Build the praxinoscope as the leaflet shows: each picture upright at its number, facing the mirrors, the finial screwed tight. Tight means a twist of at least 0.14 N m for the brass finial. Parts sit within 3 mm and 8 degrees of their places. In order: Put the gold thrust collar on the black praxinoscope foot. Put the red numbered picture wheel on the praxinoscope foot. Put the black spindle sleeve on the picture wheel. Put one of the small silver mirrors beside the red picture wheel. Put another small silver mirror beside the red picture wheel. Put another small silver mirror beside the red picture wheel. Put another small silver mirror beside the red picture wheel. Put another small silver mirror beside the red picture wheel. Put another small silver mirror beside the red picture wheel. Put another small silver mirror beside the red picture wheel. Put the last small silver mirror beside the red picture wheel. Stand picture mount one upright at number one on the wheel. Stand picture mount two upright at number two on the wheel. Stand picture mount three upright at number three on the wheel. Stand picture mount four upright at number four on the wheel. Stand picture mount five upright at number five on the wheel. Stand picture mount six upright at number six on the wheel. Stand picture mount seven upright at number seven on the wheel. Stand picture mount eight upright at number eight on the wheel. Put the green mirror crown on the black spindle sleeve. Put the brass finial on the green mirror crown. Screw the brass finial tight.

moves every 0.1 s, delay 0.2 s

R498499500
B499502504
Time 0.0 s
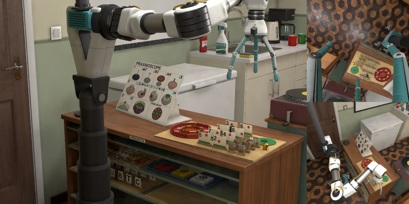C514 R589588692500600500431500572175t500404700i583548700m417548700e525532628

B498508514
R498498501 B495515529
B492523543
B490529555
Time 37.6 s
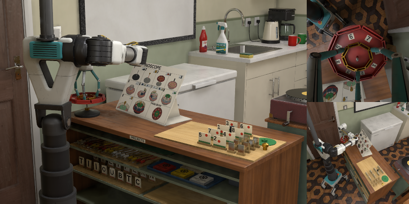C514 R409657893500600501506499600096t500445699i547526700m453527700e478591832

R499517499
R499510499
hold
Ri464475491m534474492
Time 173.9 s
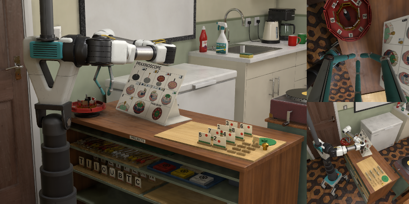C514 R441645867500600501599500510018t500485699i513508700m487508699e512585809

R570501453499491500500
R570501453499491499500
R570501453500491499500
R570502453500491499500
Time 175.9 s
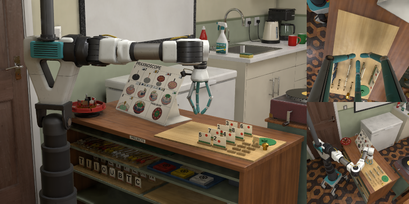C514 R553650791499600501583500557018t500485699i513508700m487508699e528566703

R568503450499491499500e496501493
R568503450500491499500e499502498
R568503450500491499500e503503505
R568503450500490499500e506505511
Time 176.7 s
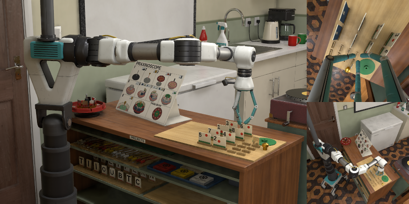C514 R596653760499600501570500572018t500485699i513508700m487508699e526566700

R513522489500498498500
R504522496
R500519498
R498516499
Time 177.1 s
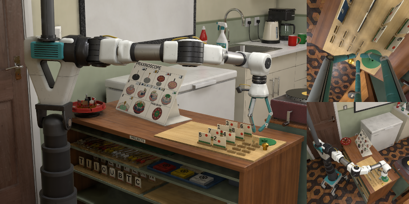C514 R608659751499600500566501575018t500485699i513508700m487508699e529567705

R498514499
R498511500
R498508500
R498505500
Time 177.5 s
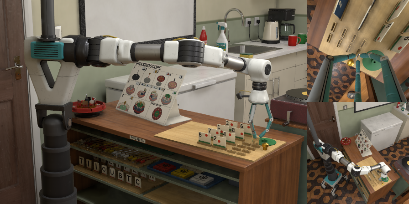C514 R608666751500600500565500576018t500485699i513508700m487508699e529568705

R498503500500500500500
hold
hold
hold
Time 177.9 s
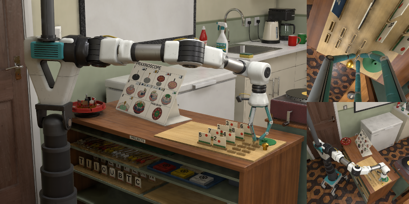C514 R608668751500600500565500576018t500485699i513508700m487508699e530568706

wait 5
R498497500
hold
hold
hold
hold
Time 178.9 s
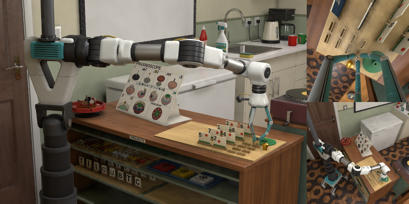C514 R608668751500600500565500576018t500485699i513508700m487508699e530568706

Rt500505500i495497500m503498500
hold
Rt500505500i495497500m503498501
Rt500505500i495497500m503498500
Rt500505500i495497500m504497500
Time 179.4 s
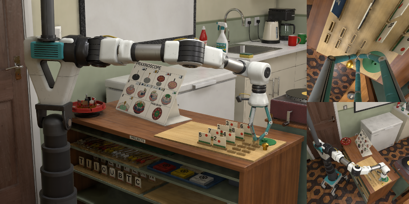C514 R608668751500600500565500576009t500489699i509505700m490506699e530568706

Rt500499500i500499500m505497500
Rt500499499
Rm505496499
Rt500506498i493496497m504497497
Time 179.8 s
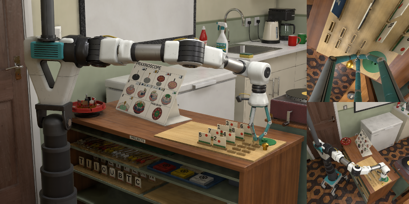C514 R608668751500600500565500576005t500489700i507504700m493505700e530568706

Rt500511497i487493495m509494495
Rt500515495i483490493m514491493
Rm515490493
R498495499i486490493
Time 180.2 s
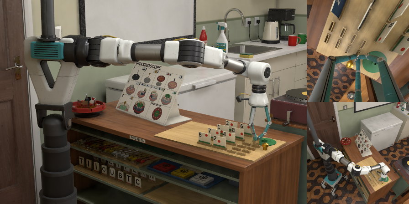C514 R608668751500600500565500576001t500491699i504504699m495504699e530568706

R498489499m514491493
R499477499i485490493m514491494
R499463500
R496448501500498500500
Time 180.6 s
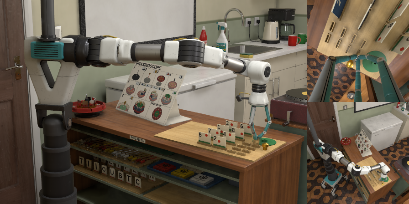C514 R608667751500600500565500576000t500491699i504504699m496503699e530568706

R491434504500496500500e498499493
R478435513500488500500m514491493
R460449526500477500500
R444469537499466500500
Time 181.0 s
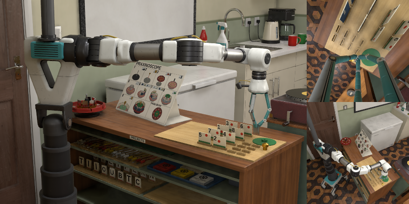C514 R607651752500600500564500577000t500491699i504504699m496503699e528566703

R434483544499460500500
R430491547500457501500
R428495548500456501500
R428497549500456501500e502502504
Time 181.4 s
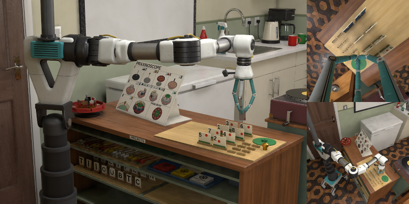C514 R591641764501600500533500594000t500491699i504504699m496503699e525565697

R428497549500455501500e505505509
R428497549500455501500e508506515
R428497549500455501500e510508518
R428497548500456501500
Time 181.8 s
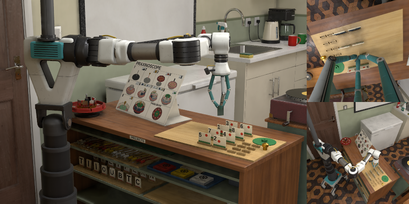C514 R569640780501600500485500599000t500491699i504504699m496503699e525565697

R428497548500456501500
R428497548500456501500
R428498549500456501500
R428498549500456501500
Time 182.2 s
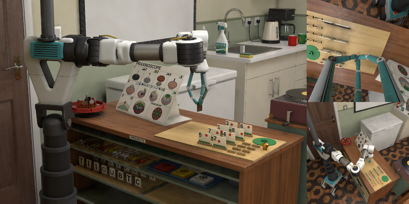C514 R547639796501600500441501580000t500491699i504504699m496503699e529567704

R428498548500456501500
R428497549501456501500
R428497548501456501500
R428497548500456501500
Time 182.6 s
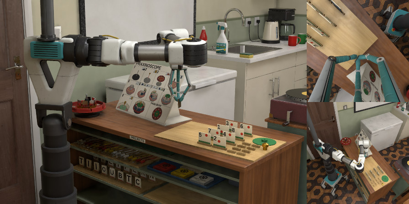C514 R525639812500600499410501543000t500491699i504504699m496503699e534570719

R428497548500455500500e504513574
R428498548500455500500
R428497549501456500500
R428497548501456500500
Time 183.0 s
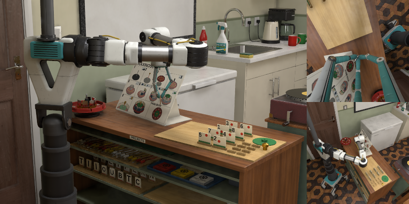C514 R503639828500600499400500496000t500491699i504504699m496503699e538575741

R427497548501456501500
R427497548500456501500
R428498548500456500500
R428498548501456500500e464506575
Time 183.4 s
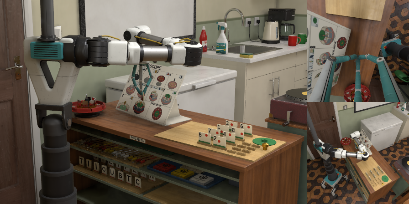C514 R481638844500600500414500450000t500491699i504504699m496503699e535578767

R428498548501455500500e459503572
R428498548501456500500e455500568
R428497548501456500500
R428498548501456501500
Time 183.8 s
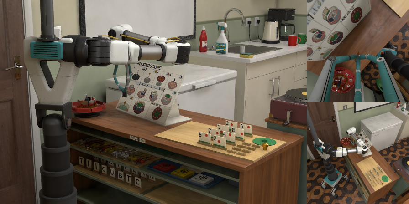C514 R459638860500600499447500415000t500491699i504504699m496503699e524580793

R428498548501456501500
R428498548501455501500
R428498548501455500500
R428498548501455500500
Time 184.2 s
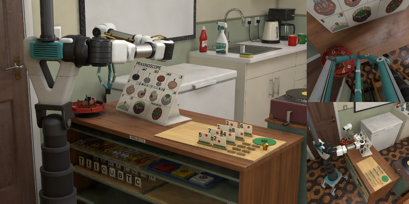C514 R437638876500600499493499400000t500491699i504504699m496503699e507580815

R428498548501456500500
R433505544502459500500
R441518538502464500500e438501524
R457532527502473500500
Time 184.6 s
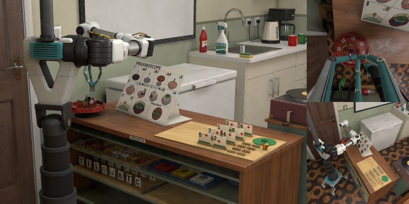C514 R415638892500600499540499408000t500491699i504504699m496503699e485579830

R475541516501484501500
R489540507
R497531502
R499519500
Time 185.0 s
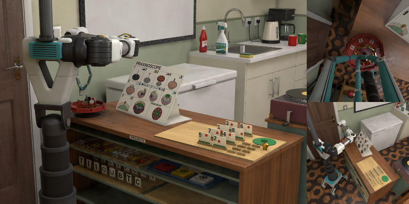C514 R402647901500600499564499423000t500491699i504504699m496503699e468581837

R499510499501500500500
R499505499
hold
hold
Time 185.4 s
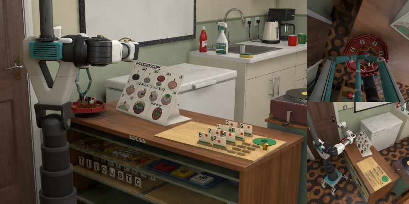C514 R402654901500600500565500424000t500491699i504504699m496503699e468585837

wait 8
R499499498
hold
hold
hold
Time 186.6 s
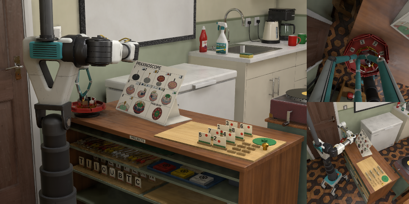C514 R402655901500600500565500424000t500491699i504504699m496503699e468586837

hold
R499501499501498499500
R500502498502497498500
R500503498502497498500
R500503499
R499503499
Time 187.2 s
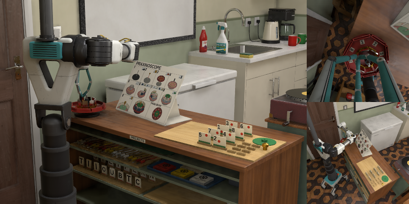C514 R402655901501600501567500425000t500491699i504504699m496503699e468586837

R499504499
R499505499
R499506499
R499507499
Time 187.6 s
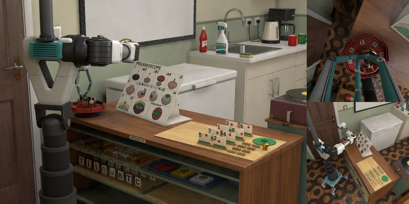C514 R402656901501600502567500426000t500491699i504504699m496503699e468586836

R499507499
R499505499
R499503499
hold
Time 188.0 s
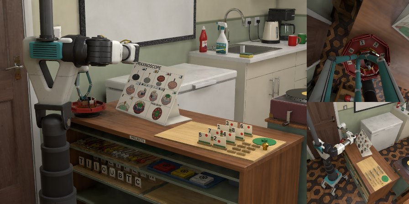C514 R402659901501600502567500426000t500491699i504504699m496503699e468588836

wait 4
Rt500507498i492495497m507495497
Rt500500501i500500501m500500501
Rt500499500i501500500m499500500
Rt500499499i501500499m499501499
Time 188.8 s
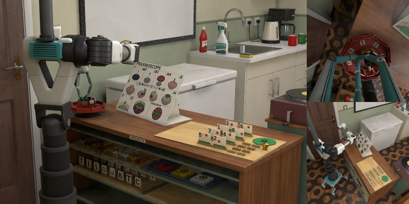C514 R402660901501600502567500426001t500491699i504504700m495504699e468588836

Rt500498499i502501499m498501499
Rt500498500i502501500m498501500
Rt500494500i507503500m494503500
Rt500496500
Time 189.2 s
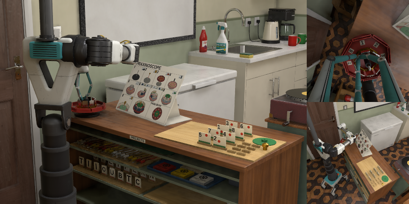C514 R402660901501600502567500426006t500488699i506505699m493505699e468588836

Rt500499500m496502500
Rt500501500
R499499499
R500499498
R500498498
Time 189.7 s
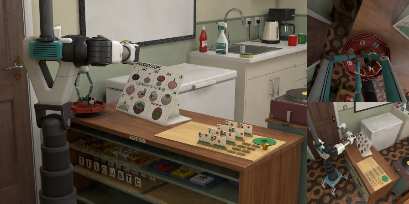C514 R402660901501600502567500426017t500485699i513508699m488508699e468588836

R501498498
R500493498
R500485498
R500472498499501501500
R502459497499502501500
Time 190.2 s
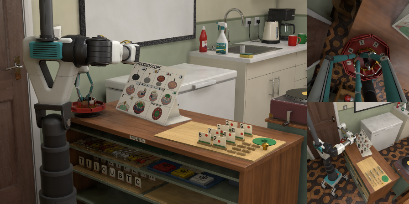C514 R403659901501600502567500426017t500485699i513508699m488508699e469588836

R513457491499510501500e517478497
R529466481499522501500
R545480471499534501500
R554491465499540501500
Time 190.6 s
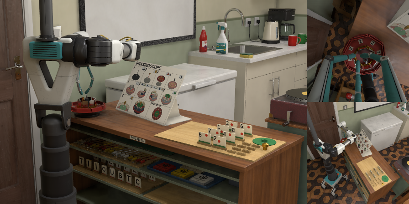C514 R404649900500600501565501424017t500485699i513508699m488508699e471583836

R558497463499543500500
R558499463499544500500
R557501463499544500500
R557501463499544500500
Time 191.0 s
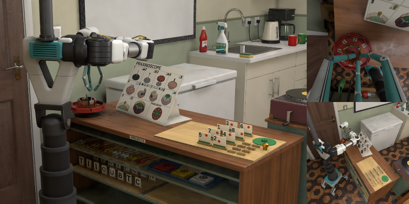C514 R419644890499600501531501405017t500485699i513508699m488508699e488583829

R557501463499544499500
R557501462499544499500e549501455
R557501463499544500500
R558501463499544500500
